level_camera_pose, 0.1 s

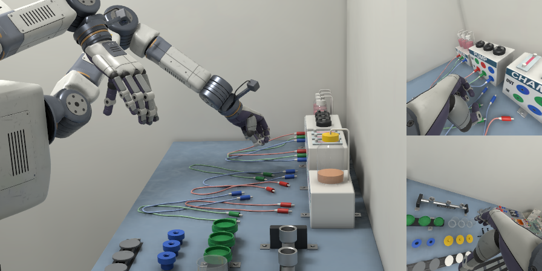R -152 269 1242, 0 100 0, 78 0 -63, 96, tips 15 -12 123, 21 106 124, 4 106 125, -13 107 122, -28 104 102. L 150 514 1848, 38 91 -19, -45 0 -89, 6, tips 17 -32 107, 18 -62 108, 6 -43 74, -10 -40 66, -21 -39 60. Base. Camera 614, -1 25 97, 100 5 0
R462567560500600500578500437096t500500500i500500500m500500500r500500500l500500500 L537629712538591481455500411006t500500500i500500500m500500500r500500500l500500500 B500500500

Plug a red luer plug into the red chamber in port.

L535633705534590475441500419006m500499500l500500499
